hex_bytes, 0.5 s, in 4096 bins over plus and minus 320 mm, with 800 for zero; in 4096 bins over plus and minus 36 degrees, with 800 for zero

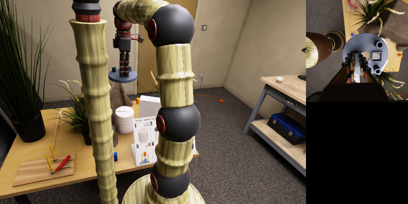R -121 365 825, -1 100 -1, -29 1 96, 11. Base. Camera 943, 4 54 84, 100 -7 0

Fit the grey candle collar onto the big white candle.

6D2A83914800800800FFF800800800
